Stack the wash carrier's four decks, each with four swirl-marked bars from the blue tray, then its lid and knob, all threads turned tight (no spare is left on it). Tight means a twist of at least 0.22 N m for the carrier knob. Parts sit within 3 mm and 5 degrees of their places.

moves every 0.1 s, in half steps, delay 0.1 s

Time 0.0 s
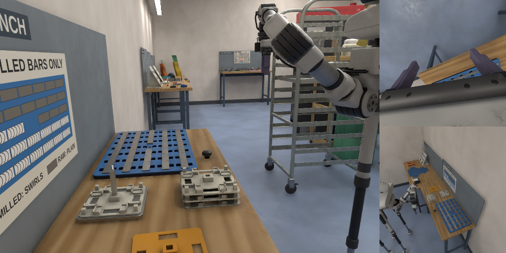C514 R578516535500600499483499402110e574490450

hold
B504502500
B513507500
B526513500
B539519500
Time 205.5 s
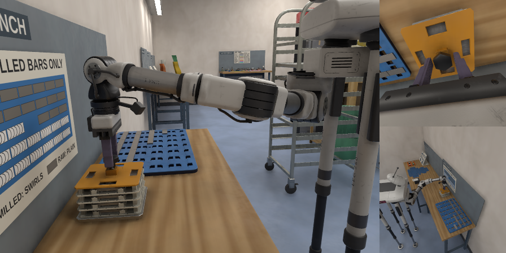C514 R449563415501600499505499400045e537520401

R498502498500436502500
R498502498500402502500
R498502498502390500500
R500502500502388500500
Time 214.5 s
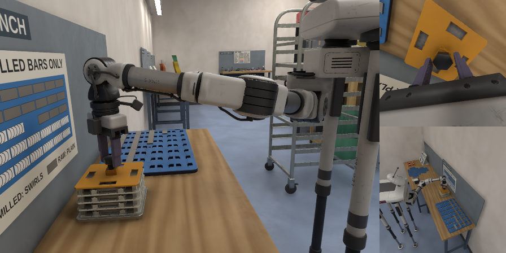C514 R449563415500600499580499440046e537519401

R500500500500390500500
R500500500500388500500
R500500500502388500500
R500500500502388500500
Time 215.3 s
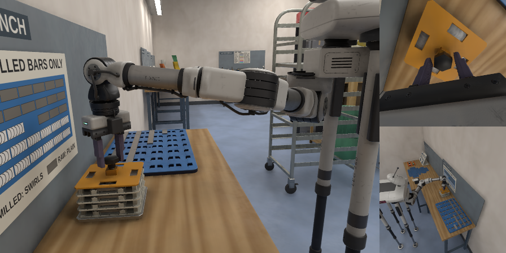C514 R449563415500600499557501582046e537516402

R500500500500388500500
R500500500502390500500e500498500
R500500500502390500500
R500500498500388500500
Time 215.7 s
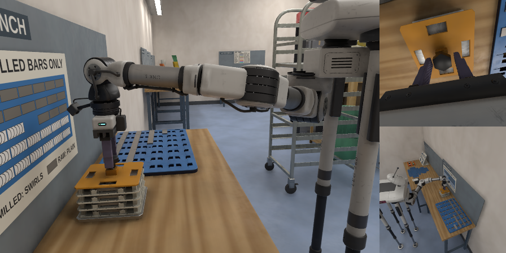C514 R449563415500600499481501598046e538514402

R500498500500388500500
R500500502500388500500
R500500500500388500500
R500500500500390500500
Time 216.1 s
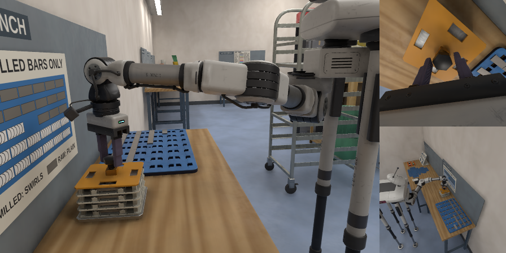C514 R449563415500600499415500553046e538512402

R500500500500390500500
R500500500500388500500
R500500502502388500500
R500500502502414500500
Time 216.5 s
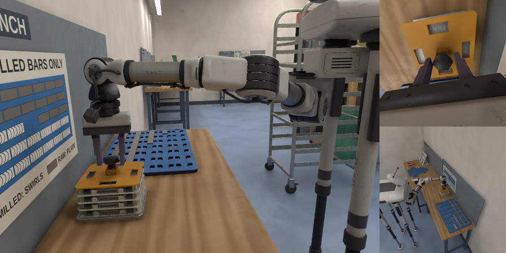C514 R449563415500600499403500476046e538509403

R500500500500456500500
hold
hold
hold
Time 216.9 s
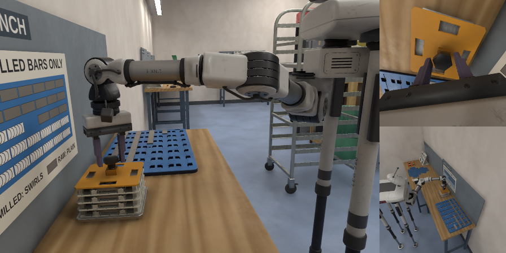C514 R449563415500600499414499449046e539508404

hold
hold
R500502500
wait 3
R500500500500500500479
hold
hold
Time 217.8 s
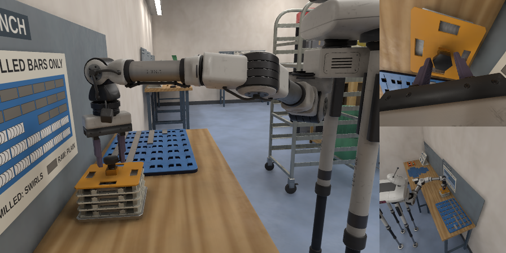C514 R449564415500600499414499449046e539508404

hold
hold
hold
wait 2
R500500500500544500500
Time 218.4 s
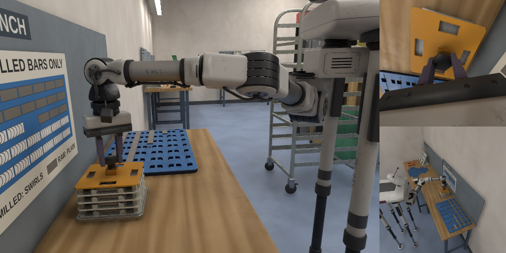C514 R449564415500600499414499449033e539508404

R500500500500590500500
R500500500500610500500
R500500500500610500500
R500500500500610500500
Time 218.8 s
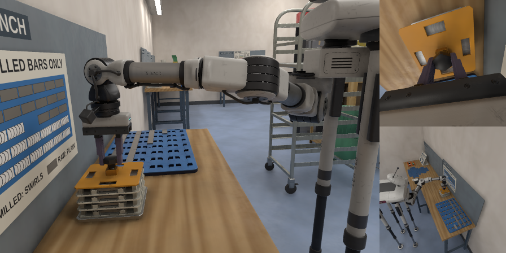C514 R449564415500600499400500507033e538510403

R500500500500612500500
R498500500500612500500
R498500500500612500500
R498500500500612502500
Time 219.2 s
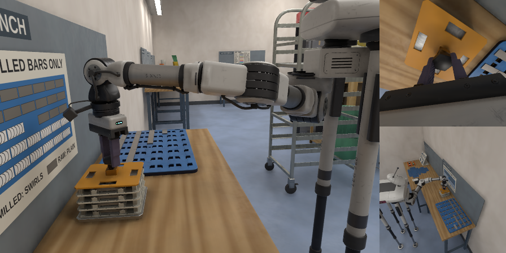C514 R449564415500600499436501577033e538513403

R498500500500606502500
R498500500498582502500
R498500500500554502500
R498500500500540502500
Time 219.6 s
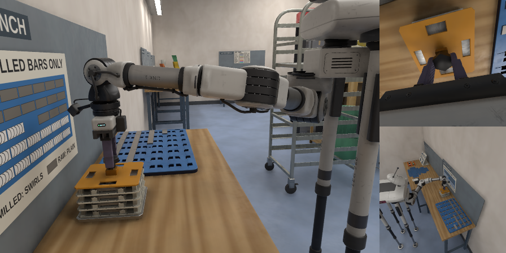C514 R449564415500600499498501600033e538515402

R498500500500536502500
R498500500500536502500
R498500500500542502500
R498500500500568502500
